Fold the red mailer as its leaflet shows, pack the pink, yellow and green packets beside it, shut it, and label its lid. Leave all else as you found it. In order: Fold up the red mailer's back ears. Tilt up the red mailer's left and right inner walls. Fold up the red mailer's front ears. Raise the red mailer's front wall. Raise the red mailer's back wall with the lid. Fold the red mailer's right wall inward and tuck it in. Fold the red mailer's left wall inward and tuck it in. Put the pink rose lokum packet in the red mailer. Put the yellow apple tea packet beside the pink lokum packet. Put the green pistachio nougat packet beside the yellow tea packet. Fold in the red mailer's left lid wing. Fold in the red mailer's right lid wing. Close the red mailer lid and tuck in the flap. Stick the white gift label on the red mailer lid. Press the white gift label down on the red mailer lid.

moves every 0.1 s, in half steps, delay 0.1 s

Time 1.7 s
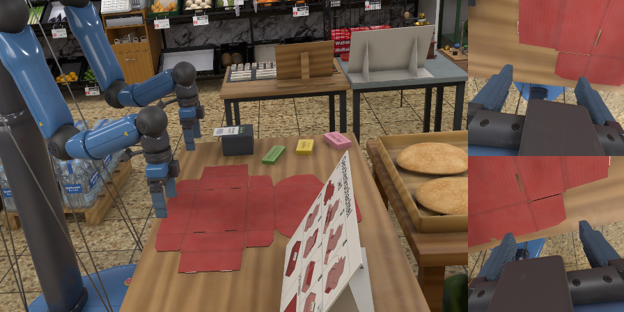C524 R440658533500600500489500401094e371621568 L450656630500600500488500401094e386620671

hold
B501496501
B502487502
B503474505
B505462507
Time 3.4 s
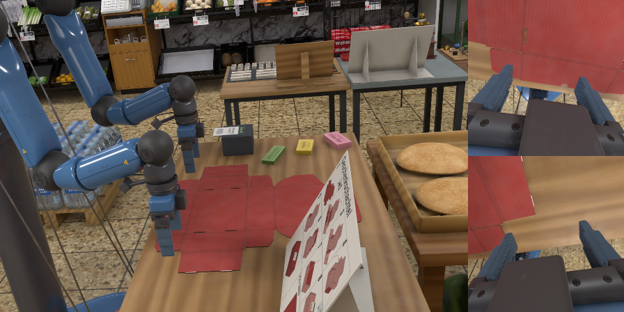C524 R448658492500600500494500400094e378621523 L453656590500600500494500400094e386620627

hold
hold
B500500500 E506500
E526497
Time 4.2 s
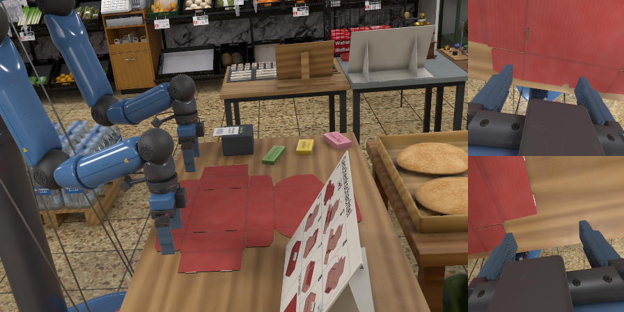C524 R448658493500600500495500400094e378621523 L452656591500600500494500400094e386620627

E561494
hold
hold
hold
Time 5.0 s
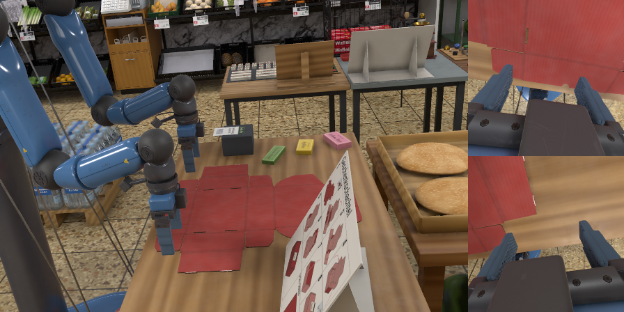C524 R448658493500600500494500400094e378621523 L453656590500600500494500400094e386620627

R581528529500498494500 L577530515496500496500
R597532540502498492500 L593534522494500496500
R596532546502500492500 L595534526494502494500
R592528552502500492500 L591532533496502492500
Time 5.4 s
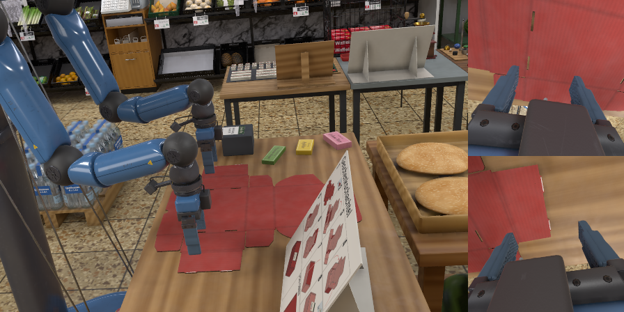C524 R467665501504600501495501400077e389618523 L471663595503600496494497400070e396616627

R586526557502498492500 L585530539496500492500
R582524563504500492500 L582526545496500492500
R577522569504500492500 L582526551498500492500
R575522575504500492500 L578526557498498492500
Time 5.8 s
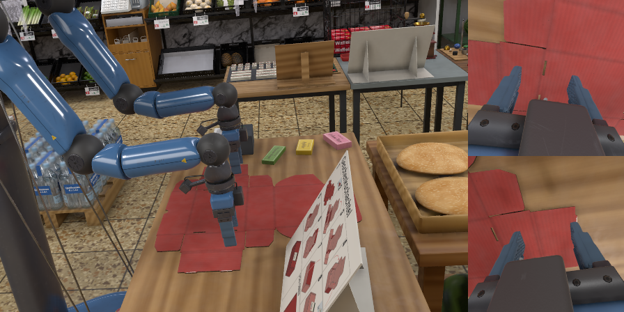C524 R483670512508600503495504400070e398613525 L487669603507600494493495400070e404612628

R567520575504500492500 L570524557498498492500
R540510548 L543514538498500494500
L514502513
hold
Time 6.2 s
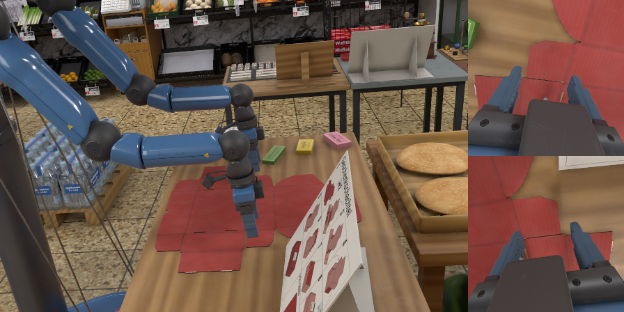C524 R494673525512599505496506400070e408607529 L499673613511599493494494400070e414607631

R496498498
hold
hold
R502538504 L502542506
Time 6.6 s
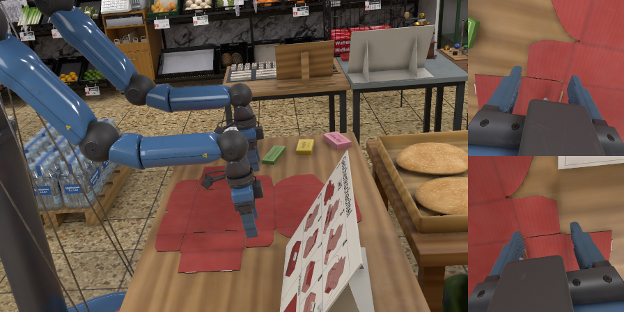C524 R494673525512599506496506400070e407608529 L499673612512599493494494400070e414607631

R502572506 L500576508
R500560506 L498560502
R500528504 L500526496
R498508502 L498508496
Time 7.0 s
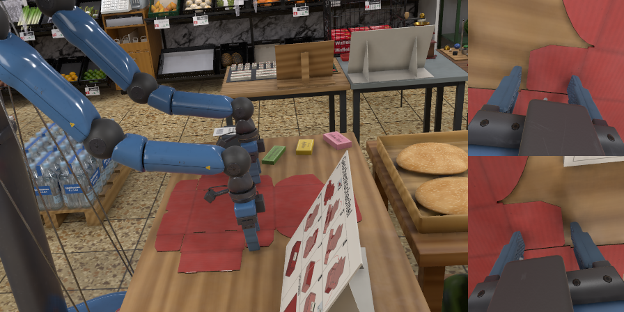C524 R494684526512599506496506400070e410606529 L499684613512599493494494400070e416605631

hold
L498504500
hold
R498504502502502500500 L498504498
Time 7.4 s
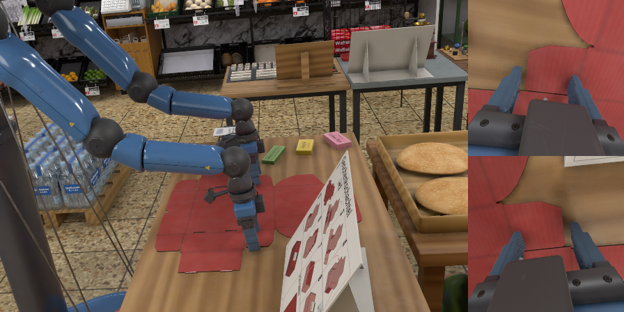C524 R494684526513599505496506400070e410606529 L499685613512599494493494400070e416605631

R500504510 L498504492
R499504518 L499502484
R499504520 L499502480
R499502514 L499500486
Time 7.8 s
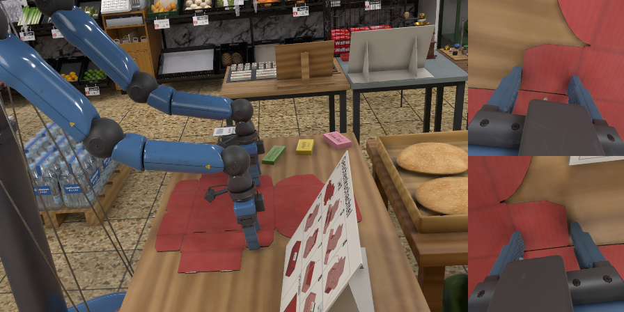C524 R494684528513599504495505400071e410606530 L499685611512599494494495400071e416605630

R500494510 L498494492
R500484510 L500482492
R500470512 L500468488
R499460516 L497460484
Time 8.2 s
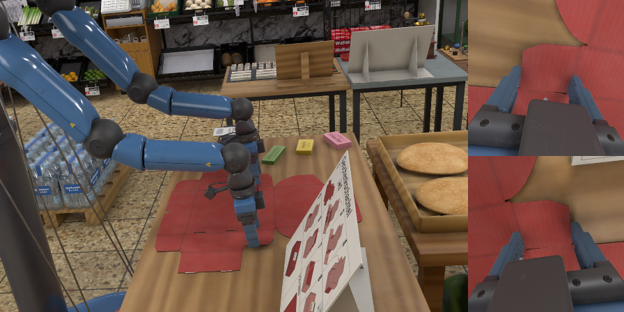C524 R494682528513599504495505400072e409607530 L499682611512599495494495400072e416605630

R499456526 L497454476
R501458532 L497456470
R499476524 L499474476
R499496514
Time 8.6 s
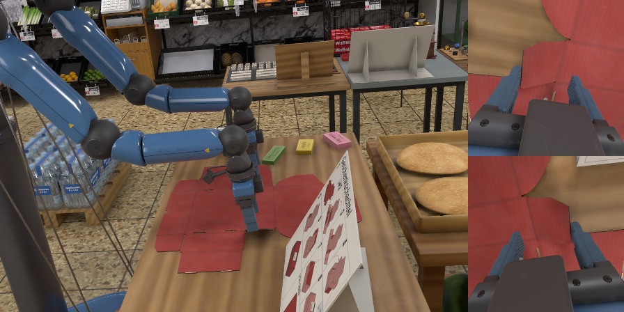C524 R494673532513599504495505400071e408608532 L498673607512599495494496400071e414606629

R500504508 L500504492
hold
R500508502506500500500 L500506496494500500500
R499520484514498499500 L501518516486500499500
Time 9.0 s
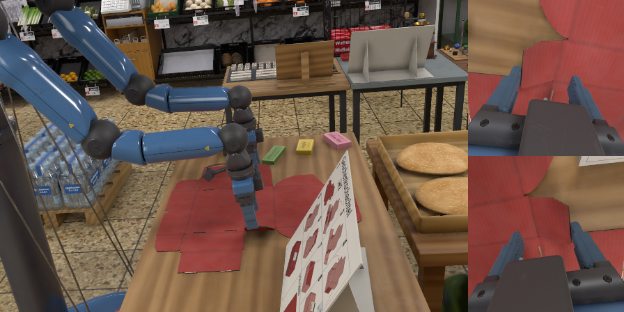C524 R494672532513599504495505400071e407608532 L498673607512599495494495400072e414606628

R497534466522498495500 L503534534476502499500
R497542468524498493500 L501542532474502497500
R497538484524496493500 L499538518476504495500
R498516506522496493500 L498516496478504497500
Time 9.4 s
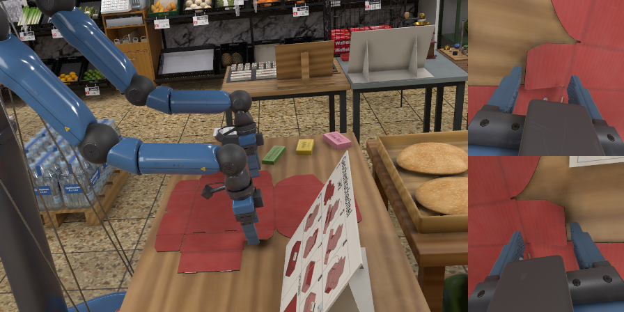C524 R494681527516596522498522403070e407608526 L499681612514596477491478403070e413608635

R499488520518498493480 L497490480482502497480
R499462524510498492500 L497464474488502494500
R499448526502500492460 L495448474496502492460
R501452536500500494500 L495450464498500492500
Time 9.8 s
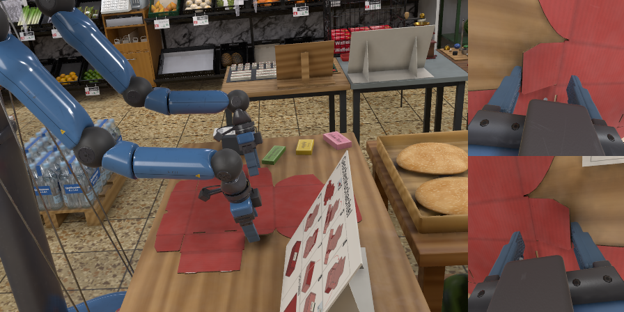C524 R494676530521593530501530405067e404609525 L498676609517593468489470405061e411610636

R502462544500498496463 L498460456498500496468
R506476556502498498500 L498476444498500498500
R505492566 L499490432496502500500
R505514572502500500500 L497514428
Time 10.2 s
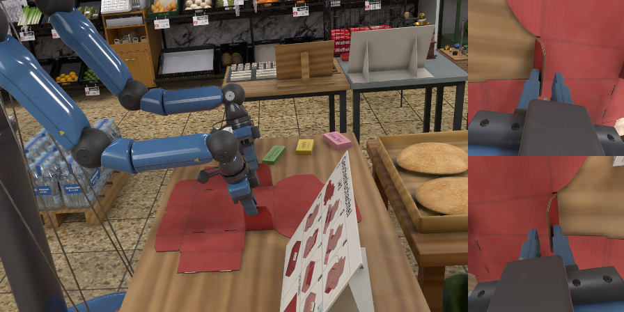C524 R495669541523592531502531405022e401612529 L498669598520592467488469406022e408611633

R505534572 L497534428
R504552560 L494552440
R502558542 L496556458
R501538522 L497538478
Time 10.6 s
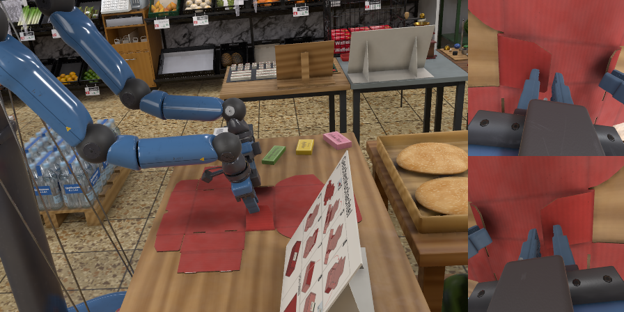C524 R496678555523592531502531405022e403611534 L497678584519592466487468406022e411608627

hold
hold
R499476486496502502500 L501476514506498500500
R495448468490502504540 L503448530512498502540
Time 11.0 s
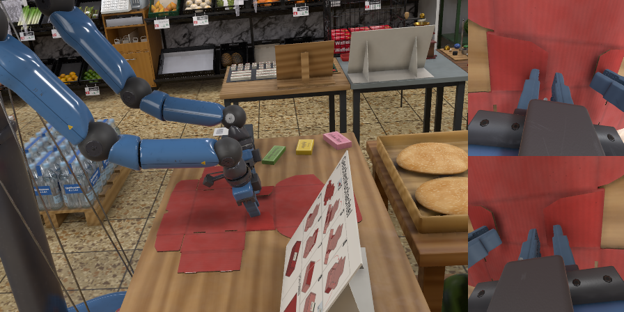C524 R496679556523593530501530405022e404610535 L497679583519593468488470405022e411608625

R492428450490502506540 L500428550512498502540
R482426435492502506540 L491424566510498504540
R465440425492502504540 L475440579510498504540
R447462418490502506540 L459462588510498502540
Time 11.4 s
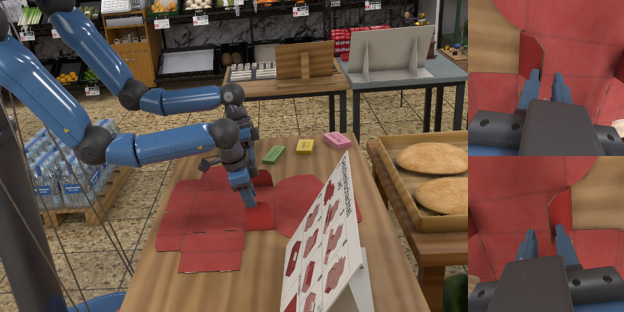C524 R493665545521595523499524403036e402612533 L496665594517595475490477403024e409610628

R433484415490502506527 L444486592510498504539
R427502417490502506500 L440502594510498504500
R429520417490502506500 L442518594510498504500
R437532416492500506500 L448532592510498504500
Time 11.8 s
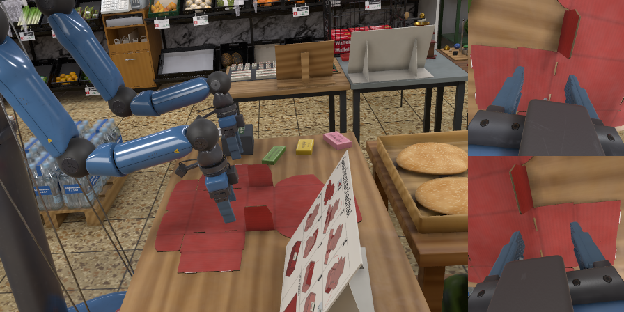C524 R477664524517597515497516401070e389618528 L482664617515597483492484402070e395618637

R447548418492500506500 L459550588510500504500
R457562422490502504500 L467562583510500504500
R466574435490502504500 L475574569510498504500
R474578449490502506500 L482580553510498502500
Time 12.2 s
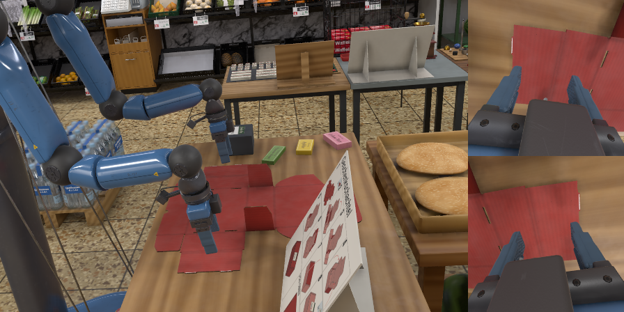C524 R468675509514599509496510401070e383620526 L475674633512599489493490401070e389620640

R487556475 L489556528
R496528496 L496528506504500500500
R500508510 L498508490
R501504518 L499502480
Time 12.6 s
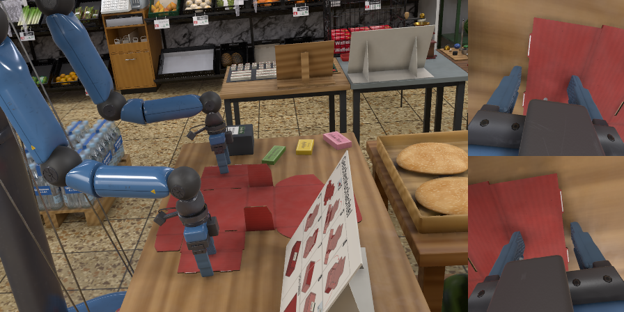C524 R466684504513599505495506400071e382620525 L473685638512599494493494400071e387621641

R501504520 L501502480
R501502518 L501500486
R502494512 L500492494
R500484510 L500482494
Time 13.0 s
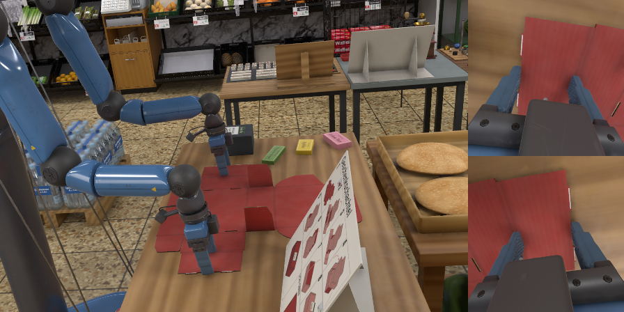C524 R466684506512599504495505400072e382620526 L473684635512599495493495400072e387621640

R499468514 L498468490
R499458520 L499456484
R501448524 L499448476
R503442534 L497444464
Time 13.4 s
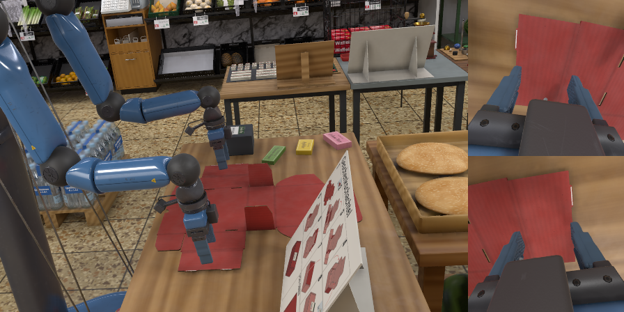C524 R466675510513599505495506400070e381621527 L473675632512599494493494400070e386621640

R506446550 L496446448
R504460554 L498458446
R500496510 L500496492
R498532458 L502534544
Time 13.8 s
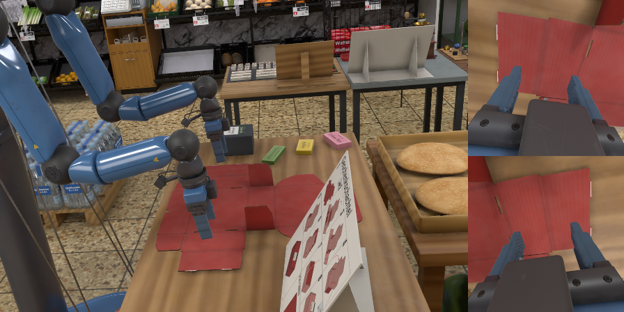C524 R467667519513599505495506400070e381621529 L473667623512599494493494400070e387621638

R496556440 L504556560
R494560446 L500560554
R482540457 L486540546
R463516469 L469516537
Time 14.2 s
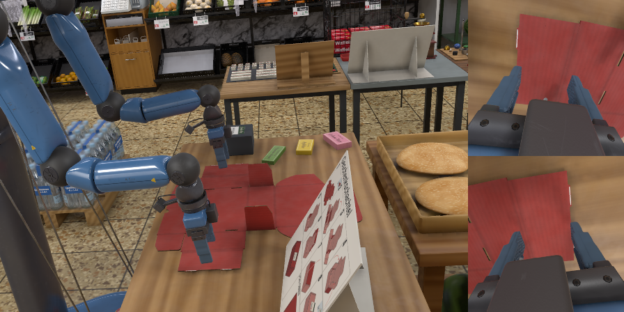C524 R465679507512599506495507400070e381620526 L472679635511599493493494400070e386621640

R431502485 L435502524
R402498500 L403498512
R392498510 L392498504
R399502522 L398500494
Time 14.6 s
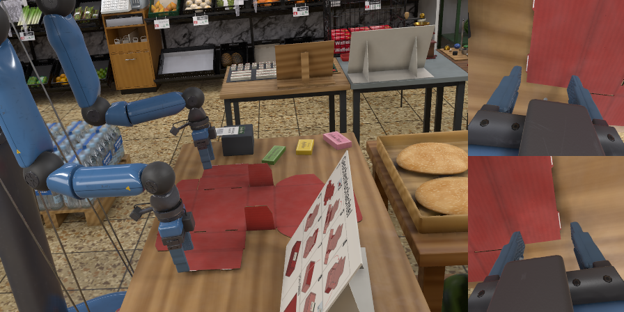C524 R446680505513599506495507400070e364624530 L454679639512599493493494400070e367625641

R436508554 L430508457
R475514585 L463514419
R500518600 L486518399
R508518596 L494518402
